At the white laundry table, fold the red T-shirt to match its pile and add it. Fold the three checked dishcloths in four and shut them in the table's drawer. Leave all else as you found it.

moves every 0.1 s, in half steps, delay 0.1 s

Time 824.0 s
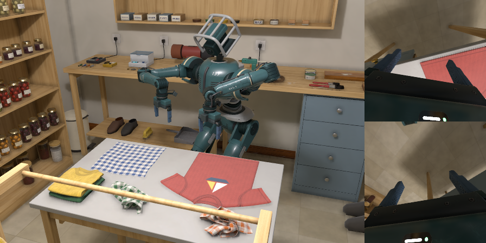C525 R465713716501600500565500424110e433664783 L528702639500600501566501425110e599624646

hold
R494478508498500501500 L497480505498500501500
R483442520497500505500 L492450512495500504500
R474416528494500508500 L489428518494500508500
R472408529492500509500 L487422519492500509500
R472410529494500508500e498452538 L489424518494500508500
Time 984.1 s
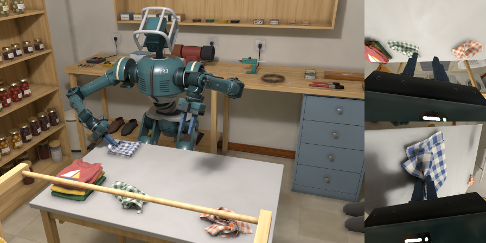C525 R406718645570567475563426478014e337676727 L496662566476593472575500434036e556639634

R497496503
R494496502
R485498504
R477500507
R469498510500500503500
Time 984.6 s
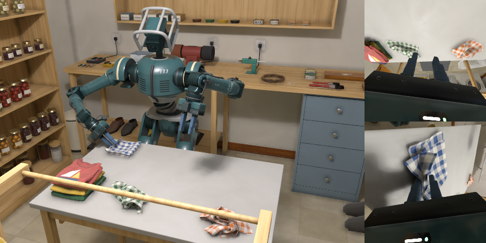C525 R403718646570567476563426478020e336675728 L496662566476593472575500434036e556639634

R465496511502500509503
R465492511505500512500
R469484510506500516505
R490470503505500525500
R512458495507500530500
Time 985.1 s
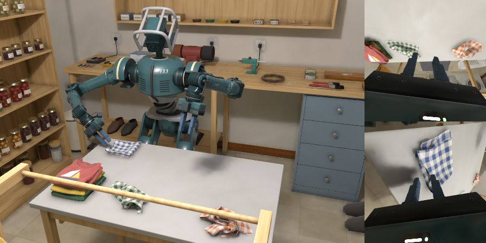C525 R395714649560577478573436475026e334670730 L496662566476593472575500434036e556639634

R523452491507500533500
R523450491509502535500
R523450493507502533500
R525450492507500533504
R529456491507500533500
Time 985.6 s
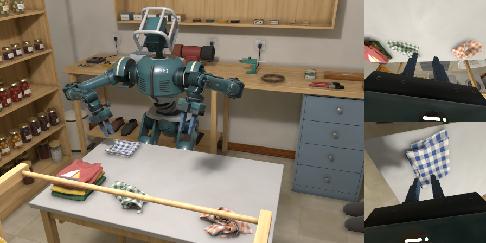C525 R401701646533593484589463471030e337666712 L496662566476593472575500434036e556639634

R535460489506502532500e533466412
R538462489506502532500
R538460489506502532500
R541462489506504529500e555456416
R536464490505502527500e553438429
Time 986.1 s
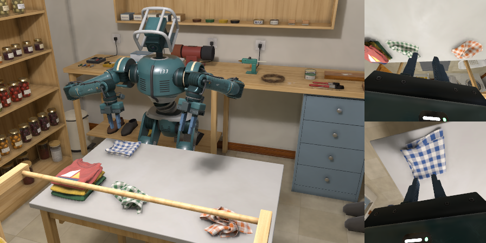C525 R411690643504599489594492468030e348656689 L496662566476593472575500434036e556639634

R522476495503502519500e533452459
Re511480485
R500502500 Le503500503
hold
hold
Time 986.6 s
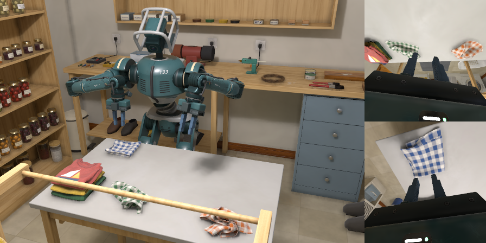C525 R413687642496599490594500467030e352649683 L496662566476593472575500434036e556638635

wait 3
R500500500
hold
hold
B501501500
B504505500
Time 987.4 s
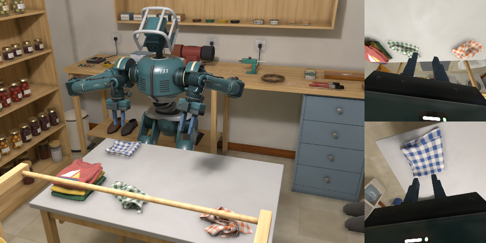C525 R413687642496599490594500467030e352649683 L496662566476593472575500434036e556639635

R500502497 B509512500
B514519500
B518525500
B521529500
B524532500
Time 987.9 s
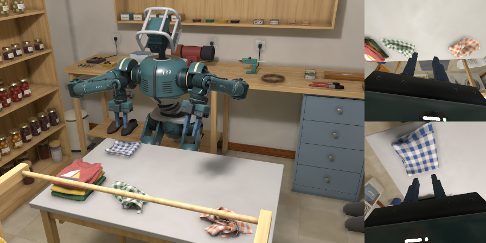C525 R419687633496599490594500467030e359649673 L502662557476593472575500434036e563639624

B526534500
R500500500 B526536500
B526536500
B525534500
B523530500
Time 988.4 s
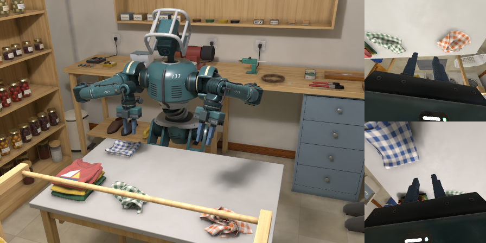C525 R434687612496599490594500467030e373649653 L517662536476593472575500434036e576639605

B519526500
B516522500
B512517500
B507510500
hold
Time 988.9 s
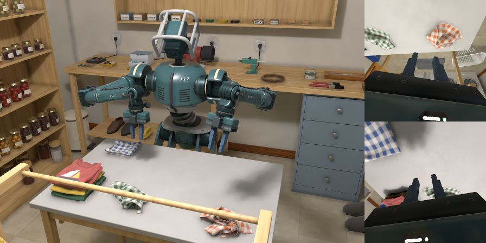C525 R441687601496599490594500467030e380649643 L524663526476593472575500434036e584639594

hold
hold
hold
hold
hold
L498500501
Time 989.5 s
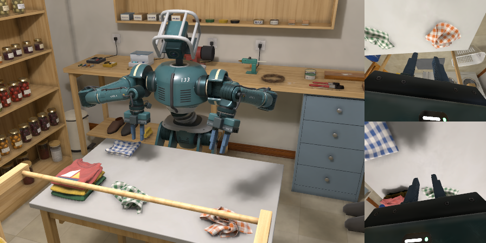C525 R441687601496599490594500467030e380649643 L524662526476593472575500434036e584639594

R496500495500494500500 L491504502502506499500
R494500490500488500500 L484510506502512499500
R491500484500480500500 L474514509503518497500
R489500481500476500500 L465518511503522497500
R486500478500472500500 L458520512503526495500
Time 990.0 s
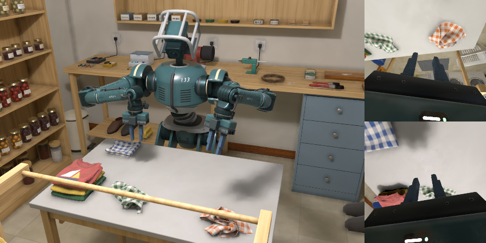C525 R439687598498599490598500482030e380649643 L518666528474594477565500424036e581639592

R485502476500468500500 L456524513503528495500
R485502476500466500500 L455524515503530495500
R485500476501468502500 L456524516503530495500
R485500476501468502500 L456522516503530495500
R484500475500468500500 L455524515505530493500
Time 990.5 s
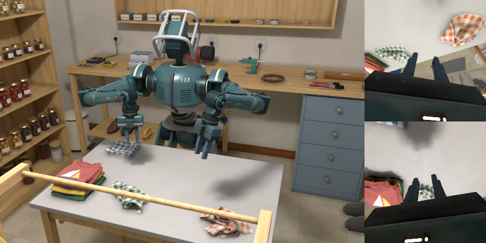C525 R436688592501600491600500510030e379649644 L507671532474596486544499410036e574641589

R484500475500468500500 L455524515503528495500
R485500476500466500503 L455522515503528495500
R486500475498466501500 L455522515502530493500e465498490
R485502476498468501500 L455524515502530493500
R484502475501468502500 L455524515500530494500
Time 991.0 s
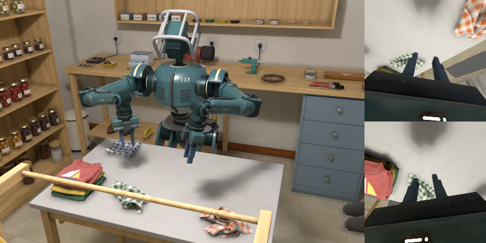C525 R431688585503600492592500539033e380650643 L495677536477597496518500402036e564642585

R485502476501466502500 L455524515500530494500
R486500475501466502500 L456524513500528494500
R485500476500468500500 L455522515499528493500
R485500476498468501500 L455522515499530493500
R485500476498468501500 L455522515499530493497
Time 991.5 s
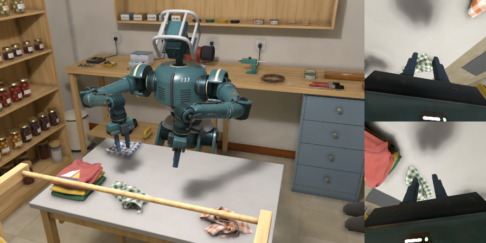C525 R427688579505600494576500565033e382649641 L483684540483598501491500400036e552644583

R484500475500468503500 L455524515499530493500
R484502475501468502500 L455524515498528494500
R486502478500470500500 L459522514499526496500
R489502481500472500500e506490495 L464518513499524496500
R490500485498478501500 L472514511499520496500
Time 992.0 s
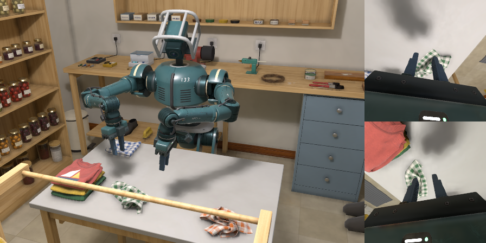C525 R423689572506600497553500585033e384648639 L471690544489599504464500407033e540645583

R492500488498484501500 L480510507497514497500
R496500493 L490506503499508498500
L496502501
R500500500500500500500
hold
R500500503500500500503 L499500498
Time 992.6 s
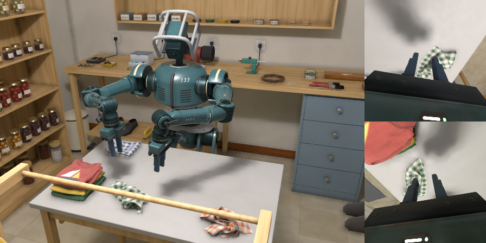C525 R422689571506600496548500588033e385647638 L469691545491599504459500409033e537646583

R495498512497498497500 L495502497499508498500
R488498526496496493503 L488502495496516498500
R480496541495492488500 L481506493493524495500e475490505
R477496551493490485504 L478514490492528496497
R476496555490490482500 L476524487492532496500
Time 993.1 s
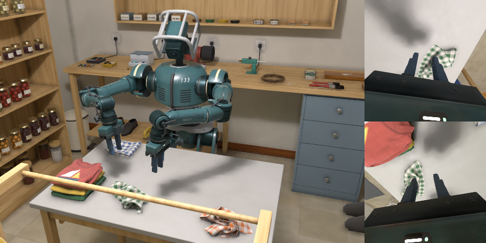C525 R419688579514599493544500590043e376650647 L465693543493600501445497416030e532645583

R475498558490490479504 L476534487492532496500
R478498558492492478500 L475540489490530498500
R483498554492492478503 L477546488492526499500
R489498549491492477500 L480550488494522500500
R492500543492494475503 L482556491497516500500
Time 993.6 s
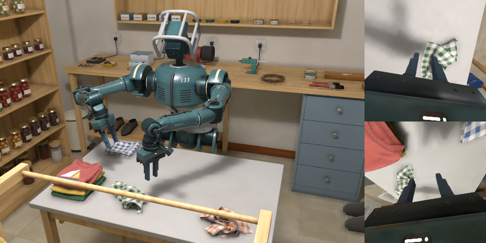C525 R414687594534593486537501593050e365655667 L459704540495600496426494434030e524650585

R497500539492496475500 L484558493497512500500
R500500537492496475503 L486560493500510500500
R501502536492496475500 L492556494500506500500
R502504533491496474503 L495548497
R503504529491496477500 L497532500
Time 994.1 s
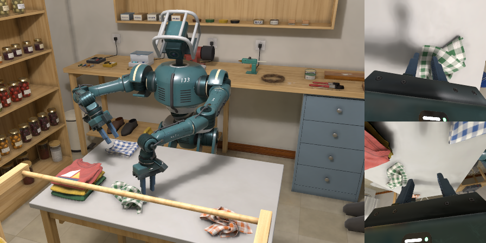C525 R414688604555581480533500594059e360659683 L456719538495600496421493439030e518657588

R503504521492498478500 L499518498
R503504516494498481500 L500514500
R502504512496500485500 L500514500
hold
R500500503 L500504500500502500493
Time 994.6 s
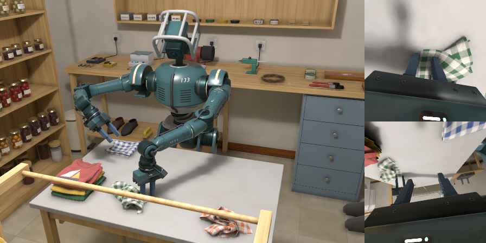C525 R415688608567571477533500594059e359660692 L456722538494600496421493439030e517659588

L497504497
L496504495500500500488
L492504494
L492504494498500501490
L492504494498500501490
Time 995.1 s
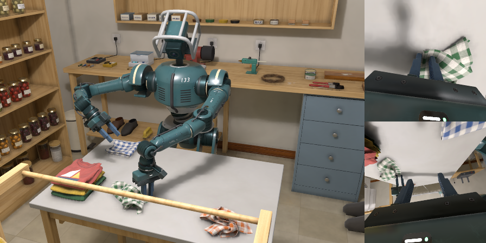C525 R415688608566571477533500595059e359660692 L456722538495600496420494440015e514659589

L492504494500500500495
L492504494
L493504495
hold
hold
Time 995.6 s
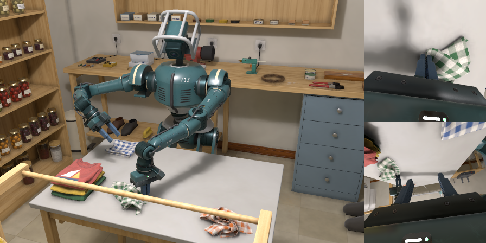C525 R415688608566571477533500595059e359660692 L454722536495600496420493440003e509658591

hold
L500500500
L500486503498498501500
L501470504
L502460506498496504500
L502458506e532476486
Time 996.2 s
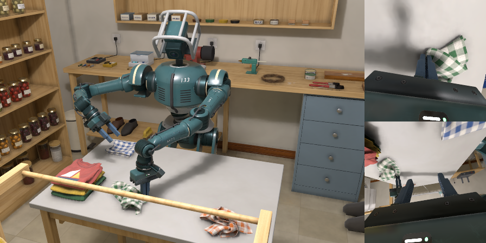C525 R415688608566571477533500595059e359660692 L454718537494600495421492439003e515656589

L502458506498496501500
L501460504498498501500
L501476504
hold
hold
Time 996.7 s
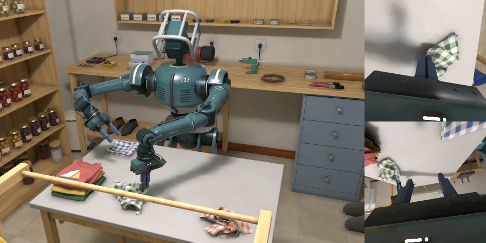C525 R415688608566571477533500595059e359659692 L454709538492599493423490438003e519652587

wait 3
R501500502
hold
R501500502
hold
hold
R500500500500500497500 L503488503498498501500
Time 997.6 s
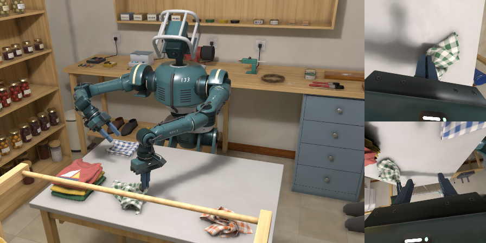C525 R415688608566571477533500595059e359659692 L454709538492599494423490438003e519652587

L504474507497496503500
R500498500499500496500 L508458509497494505500
R502498499 L508450512497492505500
R500498497498500494500 L510442515495490507500
R500498497498500494500 L511438519495492507500e543470489
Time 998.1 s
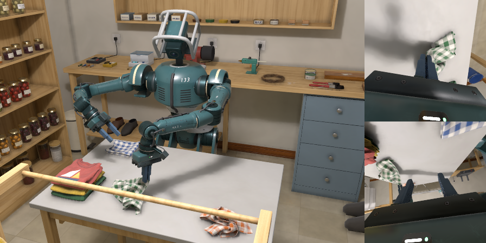C525 R416688608569569476533500595059e359660693 L456700541489599490426485434003e528648584

R500496497498500494500 L514436520494490505500e542466493
R503496497498500494500 L515438521494490505500
R502498496496500493500 L515438521495490507500
R502496496496500493500 L515436521495490507500
R502494496499500493500 L515440524494490505500
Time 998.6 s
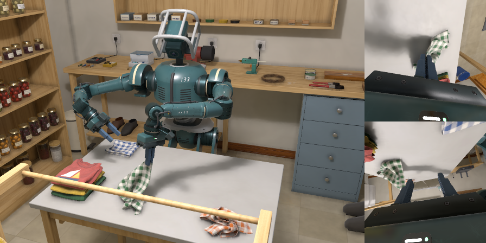C525 R416687607573564475533500595059e359660693 L460683546484597483434477429003e538640583

R502494496499500493500 L516440525492490506500
R503496495496500493500 L519442526494488505500
R503496495496500493500 L519442526495488507500e534470506
R502494493496500493500e500502494 L519444528495488507500
R504492492498500491500e500500494 L520444530494488508500
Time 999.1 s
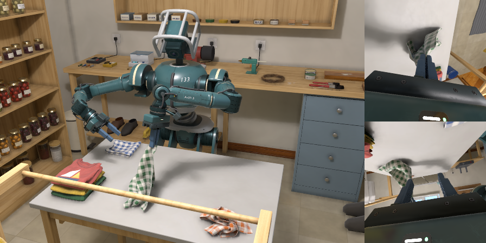C525 R417686605577557473533500595059e359661693 L465666554481595475444468424003e547633584

R505492490498500491500e500500494 L522442532494486508500
R506494492498500491500 L523444533494486508500
R504494492496500493500 L523444530494488508500
R505492490496500493500 L523444530494488508500
R505492490497500490500 L522444532494488508500
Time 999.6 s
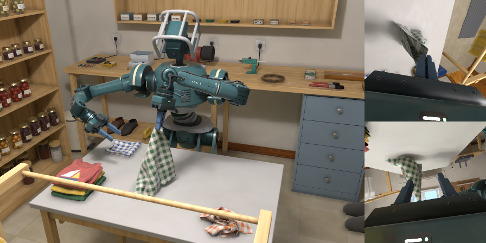C525 R418684603581551472532500595059e360662692 L471651562477591466456459420003e554627586

R505492490497500490500 L522444532494488508500
R505494488497500490500 L520442530492488506500
R508494488497500490500 L522442529492488506500
R510494487497500490500 L522442529492488506500
R510492487497500490500 L520444530492488506500e513466515
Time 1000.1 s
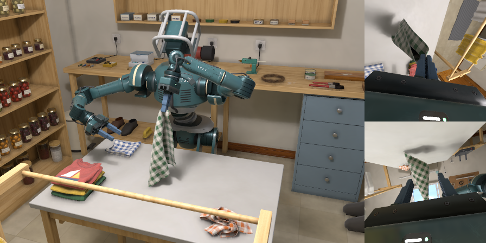C525 R420682600586542470532500595059e360665690 L477635570475587457468451419003e559620589

R510494487498500491500 L518446527492488506500e515456521
R508496488498500491500 L515452524491490505500e518454524
R507496489496500493500 L514462520493492504500e512466521
R506496492498500494500 L512472514
R503498495 L505484506498498501500
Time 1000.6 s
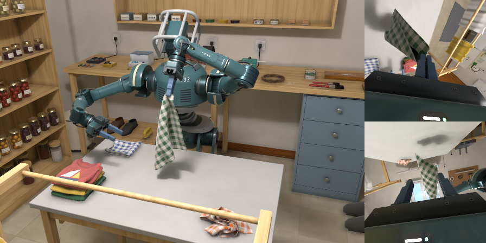C525 R422681597589535470532500595059e361668687 L481624576475583450477445420003e562611594

L501494502
hold
hold
hold
hold
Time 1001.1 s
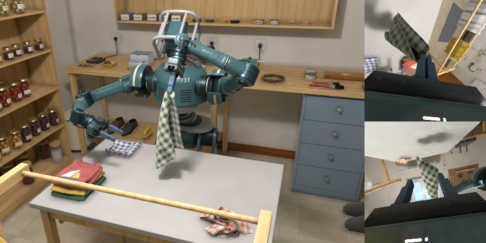C525 R422681596589534470532500595059e362668687 L481623576475583449478444420003e562610594

hold
hold
hold
hold
hold
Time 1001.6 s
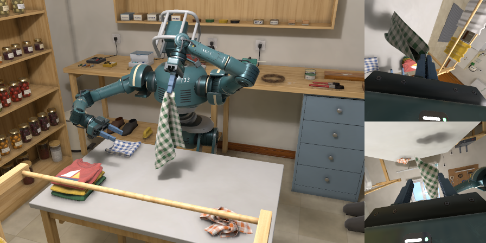C525 R422681597589534470532500595059e362668687 L481623576475583449478444420003e562610594

hold
hold
hold
hold
hold
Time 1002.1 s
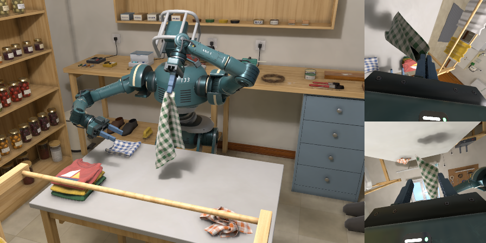C525 R422681597589534470532500595059e362668687 L481623576475583449478444420003e562610594

hold
hold
hold
hold
hold
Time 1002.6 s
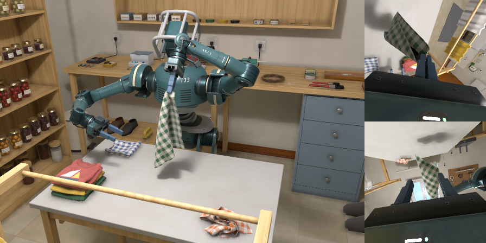C525 R422681597589534470532500595059e362668687 L481623576475583449478444420003e562610594

hold
hold
hold
hold
hold
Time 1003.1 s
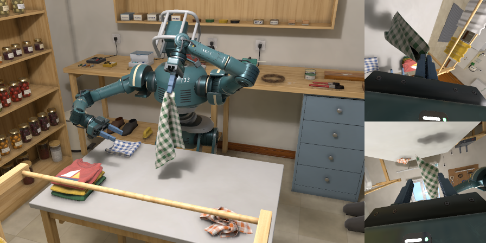C525 R422681597589534470532500595059e362668687 L481623576475583449478444420003e562610594

hold
hold
hold
hold
hold
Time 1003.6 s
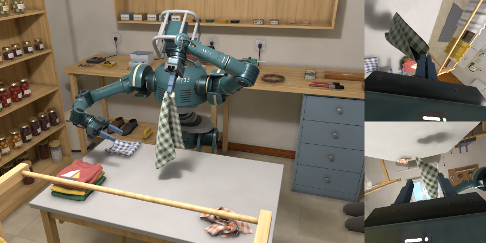C525 R422681597589534470532500595059e362668687 L481623576475583449478444420003e562610594

hold
hold
L500500500501494504500
L500500500504488507500
L503500500508482512500
